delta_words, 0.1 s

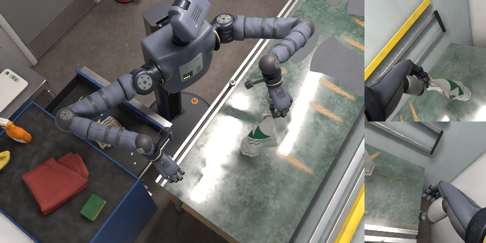R -46 1339 336, 21 97 7, 66 -9 -74, 41, tips 15 19 124, 21 75 126, 4 75 125, -13 75 122, -28 77 110. L 349 1181 525, 4 100 -7, -52 8 85, 0, tips 16 -45 122, 21 -58 125, 4 -55 124, -12 -52 122, -27 -54 109. Base. Camera 1581, -1 92 38, 100 2 0

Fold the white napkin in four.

R up 1 away 1 open 1t500500500i500499500m500500500r500500500l500499500 L right 0 tipaway 0t502483492i499513494m501503499r500500500l500500500 B500500566
